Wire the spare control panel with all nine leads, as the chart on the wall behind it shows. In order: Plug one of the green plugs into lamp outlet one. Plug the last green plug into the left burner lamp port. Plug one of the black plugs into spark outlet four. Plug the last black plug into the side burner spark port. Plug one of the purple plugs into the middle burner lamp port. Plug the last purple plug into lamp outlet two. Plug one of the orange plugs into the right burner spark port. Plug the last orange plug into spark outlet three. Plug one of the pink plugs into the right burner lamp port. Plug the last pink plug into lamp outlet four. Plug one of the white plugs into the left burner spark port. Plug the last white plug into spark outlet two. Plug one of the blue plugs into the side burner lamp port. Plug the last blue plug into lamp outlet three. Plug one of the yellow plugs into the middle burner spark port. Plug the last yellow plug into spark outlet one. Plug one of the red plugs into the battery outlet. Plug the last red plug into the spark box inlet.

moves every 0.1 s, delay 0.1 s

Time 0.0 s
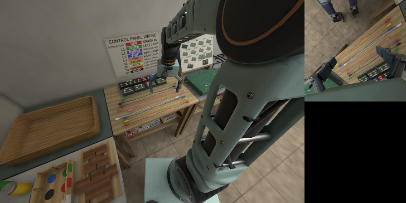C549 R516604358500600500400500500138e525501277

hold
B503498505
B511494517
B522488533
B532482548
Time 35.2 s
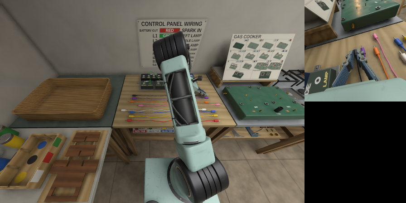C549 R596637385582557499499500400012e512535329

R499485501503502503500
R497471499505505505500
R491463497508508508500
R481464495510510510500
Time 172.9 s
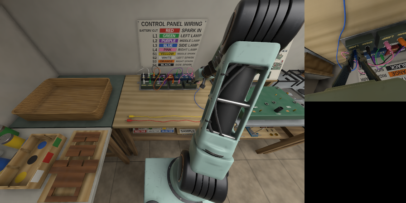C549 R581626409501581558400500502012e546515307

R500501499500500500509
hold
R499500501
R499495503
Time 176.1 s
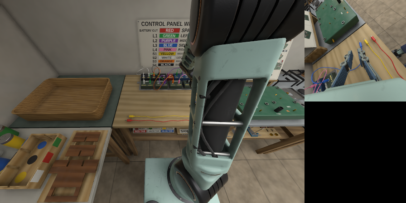C549 R583615352567574499477520405021e518505288

R501520485489490489500e477510517
R500522489489490489500
R500522492489490489500
R500521495491491492500
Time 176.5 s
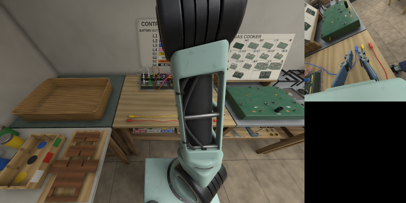C549 R584624347579561498494506400021e508511298

R500519498494494495500
R500513499497497497500
R500506499
R500502499
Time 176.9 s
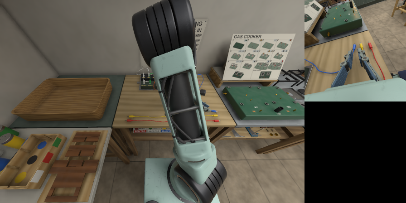C549 R584630346582557500500500400021e502516304

hold
hold
hold
R507501502500504500500
R516503504500509500500
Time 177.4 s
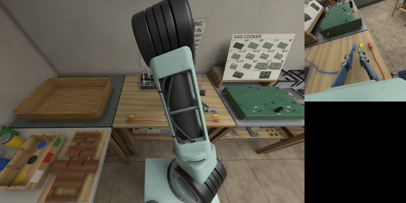C549 R584630346582557499499500400021e503517305

R524505505500514500500
R527505505500517500500
R522510505500514501500
R515513503501510500500
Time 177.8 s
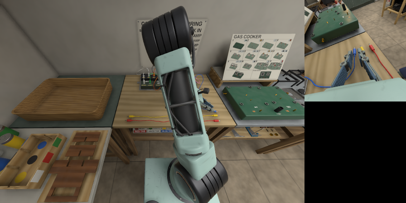C549 R594632348580557482478500402021e508524317

R507512501501505500500
R502509501
R500505500
hold
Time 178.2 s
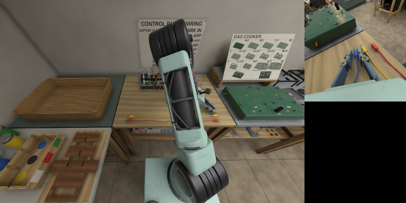C549 R597637348578557477471500404021e509527321

hold
R499502500500500500479
hold
hold
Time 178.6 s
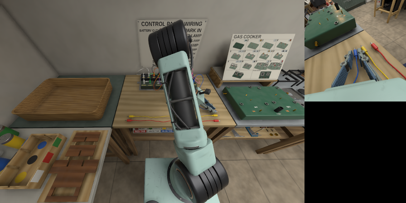C549 R597637348579557476471500404013e509528321

hold
hold
hold
R500496502501500501500
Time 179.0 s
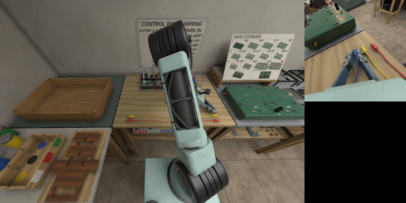C549 R597637348579557476471500404012e509528321

R500486502503501503500
R499475504506504505500
R497470510509507507500
R494470518511509508500
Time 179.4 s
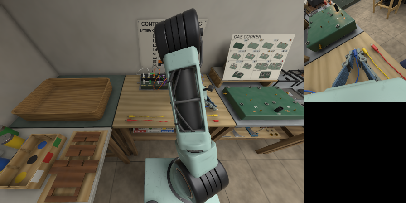C549 R596628351573564478466506406012e514519313

R493474524512509509500
R492478528512509509500
R492479530512510510500
R491480531513509510500
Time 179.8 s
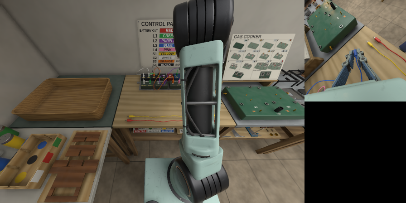C549 R593617362560577481451517415012e521515308

R491480531513509509500
R491481531512509509500
R491481532512509509500
R491481531513509509500
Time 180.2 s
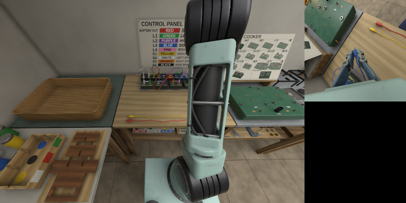C549 R589609376547588489437524427012e526514308

R491482532513509510500
R491483533513509510500
R490486534512509510500
R490487535513509509500
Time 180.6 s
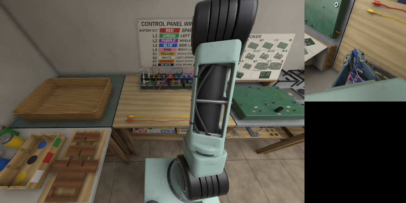C549 R585601391533594500423527442012e530516311

R491490535513509509500
R490492536513509509500
R490494537513509509500
R489496537513509509500
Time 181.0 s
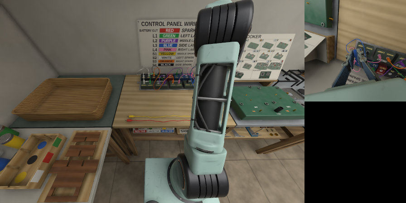C549 R581597406521597515413525458012e533519315

R489497537513509510500e504509510
R490499536513509510500
R490502537513509509500
R491508534513509509500
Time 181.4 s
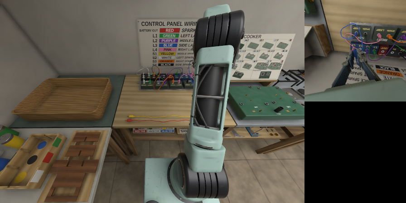C549 R576597423511595530405519476012e536523320

R492517530513509509500
R493526523513509510500
R496533514513509510500
R499533505513509508500
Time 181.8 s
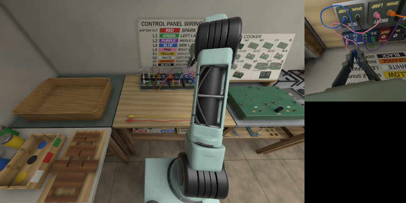C549 R574607433503588547401508492012e538525321

R500532500511508507500
R500527499508505506500
R500520499504503503500
R500512499501501501500
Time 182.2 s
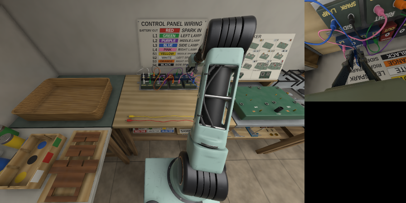C549 R574619434501582557400500501012e542524320

R499506499
R500502500
hold
hold
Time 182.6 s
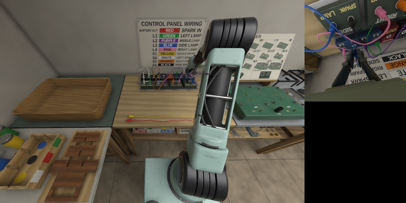C549 R573620434501582557400500501012e543524320

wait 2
R500505499501500500500
R501508499
R501508499
R500507499
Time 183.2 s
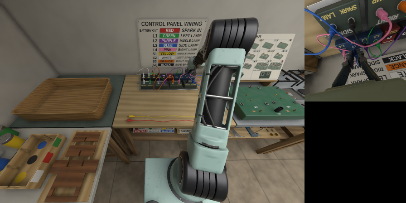C549 R574622433501581558400500501012e544525320

R499506500
R500506500
hold
hold
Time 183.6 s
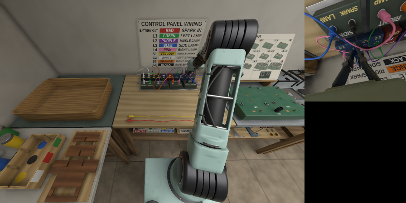C549 R574624433501581559400500501012e545525321

hold
R500508500
R500512500498500500500
R500515499
R500517499497500500500
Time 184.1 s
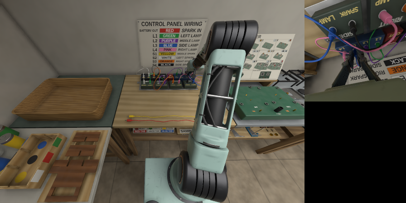C549 R574625434501581558400500501012e545526322

R500517499
R500511499
R500506499498500500500
R500500499500500500500
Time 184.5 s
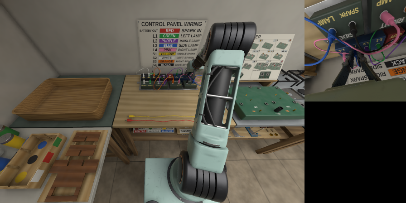C549 R574627434501581558400500502012e545526322

R500499499
hold
R500500499
R500502499
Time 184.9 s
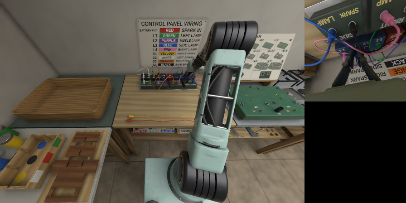C549 R574626433501581559400500502012e545526321

hold
hold
R500502499499500500510
R500502499499500500509
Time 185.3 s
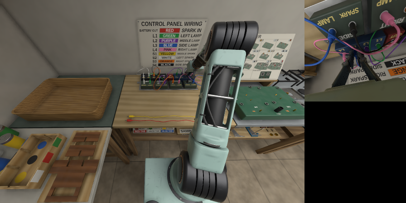C549 R574627433501581559400500502012e545526321

hold
hold
R500495504
R500487509
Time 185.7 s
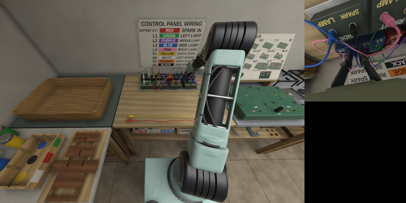C549 R574626434501581558400500502021e545526321

R500476510499499499500
R499465505497497497500
R499458500494494494500
R500459497491491491500
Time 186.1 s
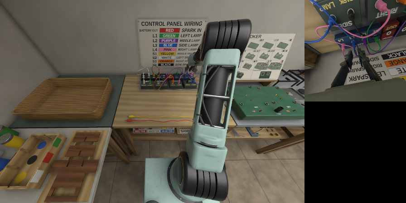C549 R573612436502584554400505496021e540525321

R501466492490490489500
R502473482489489489500e488496497
R503482471489489489500
R504492466489489489500
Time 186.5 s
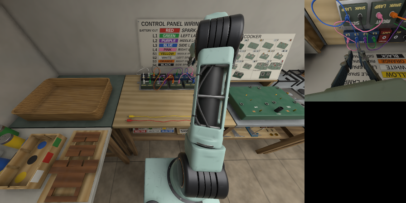C549 R574600429508591541404518479021e536522319

R505498463489489489500
R505501461489490489500
R504502461488490489500
R504503461488489489500
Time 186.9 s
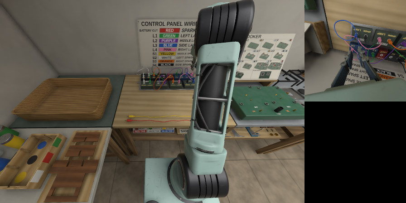C549 R576600412518594528413529460021e532516312

R504505462488489489500
R504504462489490489500
R504505462488489488500
R504506463488489489500
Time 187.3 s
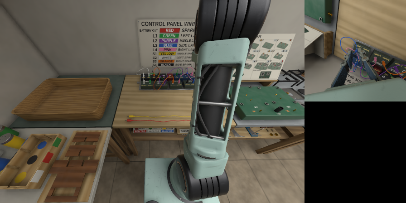C549 R578601395530594516427534441021e528511304

R504507463489490489500
R505508463489490489500
R504509463488490489500
R504510463488489489500
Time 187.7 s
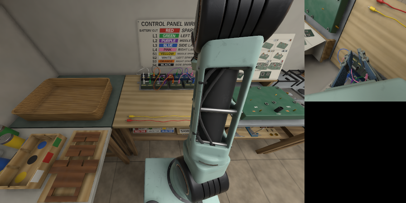C549 R579604379544590507443534425021e525508297

R504510463488489489500
R504509463489490489500
R504510463489490489500
R504510464488490489500
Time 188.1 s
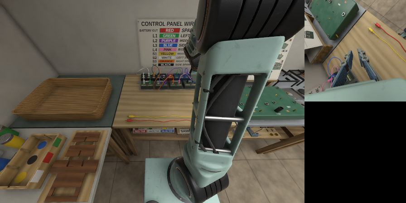C549 R581609363557582501462528412021e523505289

R503511464488490489500
R503511465489490489500
R504514466489490489500e492500495
R504519468489489489500e487503504
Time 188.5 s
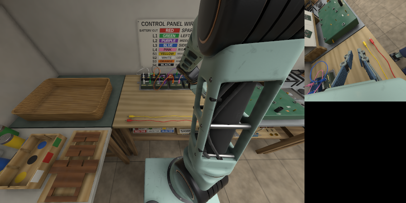C549 R583614347570571498481517403021e521504285

R502524475489490489500e482507515
R502529482489491489500
R501530489491492491500
R500524494494494495500
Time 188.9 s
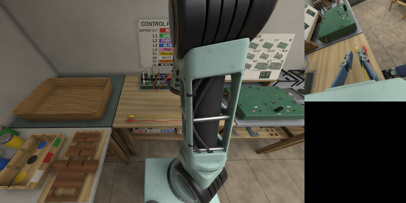C549 R584625339581559499497504400021e511509295

R500517497496497498500
R500508500
R500502500500500500500
R500500500
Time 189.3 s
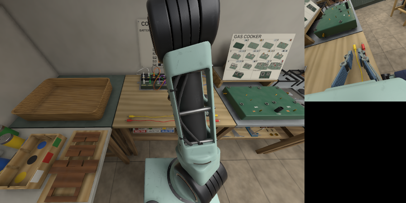C549 R583630338582557500500500400021e508512300

hold
hold
hold
R508501500
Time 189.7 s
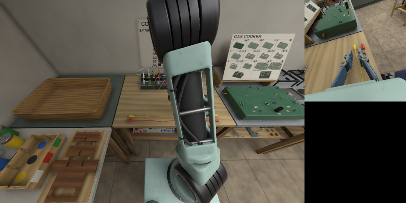C549 R583630338582557500500500400021e508512300

R517503501
R525506501
R526508501
R519511501
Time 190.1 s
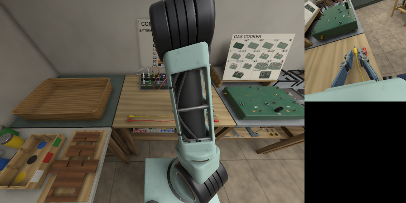C549 R593632338582557499499500400021e509515305

R508512501500499500500
R502510500
R500507499
R500504500
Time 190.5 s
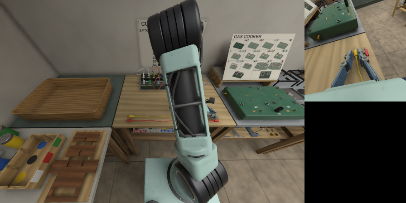C549 R595636339582557500500500400021e508519310

hold
hold
R500503500500500501479
hold
hold
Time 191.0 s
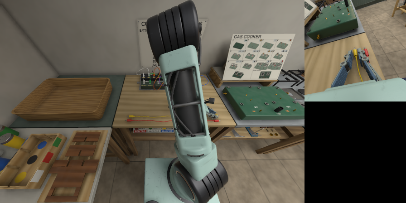C549 R596636338582557499500499400016e508519311

hold
R499502502
hold
R498496503502501502500
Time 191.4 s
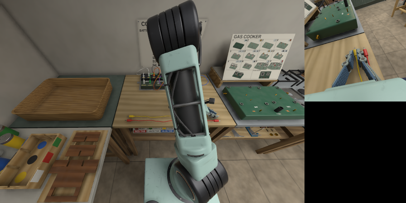C549 R596636338582557499500500400012e508519311

R498485503503502503500
R495474504505505505500
R487470509508508508500
R480473515509510510500
